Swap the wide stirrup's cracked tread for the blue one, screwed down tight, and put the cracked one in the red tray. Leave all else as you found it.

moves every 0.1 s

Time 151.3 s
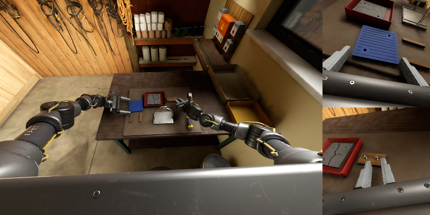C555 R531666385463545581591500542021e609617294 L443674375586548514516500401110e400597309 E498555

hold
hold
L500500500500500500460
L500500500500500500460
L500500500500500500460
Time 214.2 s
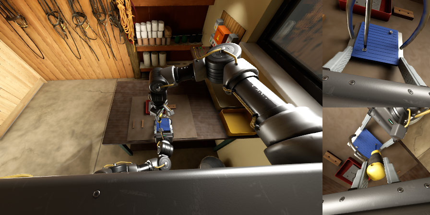C555 R499654340500600499459500409032e553556336 L506698339496557582600500506101e454640258 E498555

R500500501500442500500
R501499501500443500500
R501499500501442500500
R500499500500442500500
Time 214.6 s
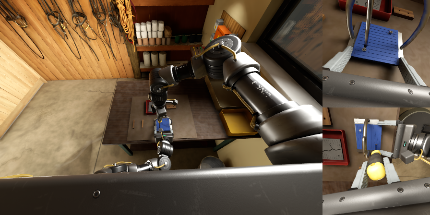C555 R499654340500600500543500410032e550551336 L506698339496557582600500506101e454640258 E498555

R499500500500442500500
R499500501500442500500e490483498
R500499501500442500500
R500499501500442500500e497495499
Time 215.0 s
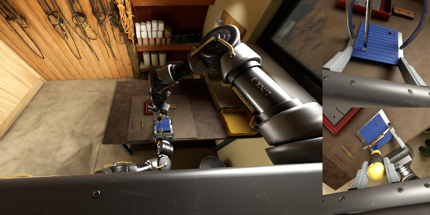C555 R499653341501600500597499474032e546544335 L506697339496557582600500505101e454640257 E498555

R499500500500442500500e502501501
R500500500500442501500e501501500
R500499500500441501500e501499500
R499500499500441500500e500502500
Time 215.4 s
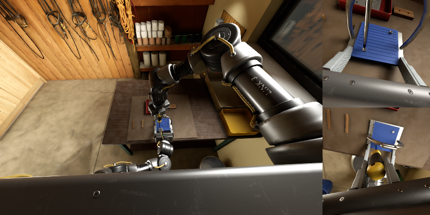C555 R499653341500600500582500558032e546544335 L505697339496557582600500505101e454640258 E498555

R499499500501442500500e497499499
R499500499500442500500e500500500
R499499499500442500500e503503501
R500500499500441500500
